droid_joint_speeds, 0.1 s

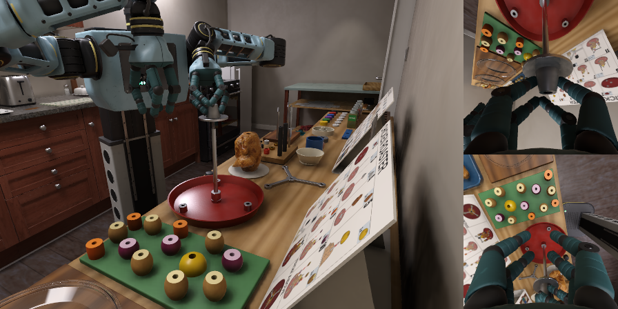R joints 97 48 -76 110 101 -107 -117, 429 -178 1102, 1 0 -100, -100 -1 -1, 28, tips 19 -22 131, 19 22 131, -19 18 131, -19 -18 131. L joints 91 33 -81 133 57 -79 -23, 418 -25 1083, 57 -38 -73, 56 83 0, 24, tips 18 30 131, 19 -10 131, -19 -7 130, -19 3 131. Torso joints 710. Base. Camera 929 -463 1197, -66 67 -34, 71 70 -2

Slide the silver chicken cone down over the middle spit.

[0.00, 0.00, 0.00, 0.00, 0.00, 0.00, 0.00, 0.75, 0.000, 0.000, 0.000, 0.000, 0.000, 0.000, 0.000, 0.000, 0.000, 0.000, 0.000, 0.000, -0.08, 0.02, -0.09, 0.02, -0.15, 0.05, 0.03, 0.92, 0.000, 0.000, 0.000, 0.000, 0.000, 0.000, 0.000, 0.000, 0.000, 0.000, 0.000, 0.000, 0.000, 0.000, 0.000, 0.00]
